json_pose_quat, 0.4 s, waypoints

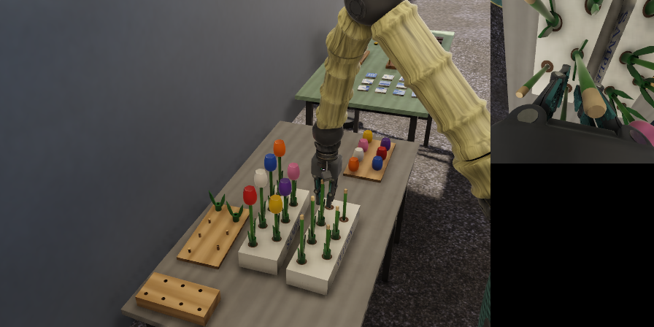R 389 -652 138, 0 0 -100, 90 -45 0, 19. Base. Camera 619 574 1043, 1 -85 -53, -100 3 -5
{"arm": {"position": [0.389, -0.652, 0.138], "rotation": [0.001, -0.850, -0.527, 0.001], "gripper": 0.019}, "base": [0.000, 0.000, 0.000]}

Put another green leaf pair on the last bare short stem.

{"arm": {"position": [0.393, -0.653, 0.279], "rotation": [-0.001, -0.820, -0.573, 0.000]}}
